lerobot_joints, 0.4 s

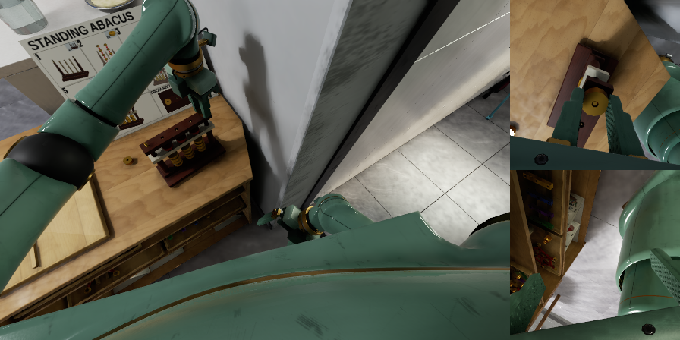R joints -15 29 -27 115 60 -69 85, 236 -107 677, 9 56 -82, -63 -61 -48, 110. L joints 69 2 -55 71 102 -138 -130, 538 18 913, 0 -1 -100, -82 -57 1, 24. Torso joints 308. Camera 136 -16 1324, 44 -11 -89, -25 -97 0
{"right_j1.pos": -14.7, "right_j2.pos": 28.7, "right_j3.pos": -27.2, "right_j4.pos": 115.3, "right_j5.pos": 60.2, "right_j6.pos": -69.4, "right_j7.pos": 84.8, "right_grip.pos": 100, "left_j1.pos": 69.2, "left_j2.pos": 2.1, "left_j3.pos": -54.5, "left_j4.pos": 70.9, "left_j5.pos": 102.0, "left_j6.pos": -137.5, "left_j7.pos": -130.0, "left_grip.pos": 22, "t1.pos": 308.3}

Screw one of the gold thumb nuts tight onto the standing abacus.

{"right_j1.pos": -14.5, "right_j2.pos": 28.7, "right_j3.pos": -27.2, "right_j4.pos": 115.3, "right_j5.pos": 60.4, "right_j6.pos": -69.6, "right_j7.pos": 85.0, "right_grip.pos": 100, "left_j1.pos": 67.0, "left_j2.pos": 0.9, "left_j3.pos": -52.0, "left_j4.pos": 70.4, "left_j5.pos": 98.9, "left_j6.pos": -138.9, "left_j7.pos": -170.2, "left_grip.pos": 0, "t1.pos": 307.7}
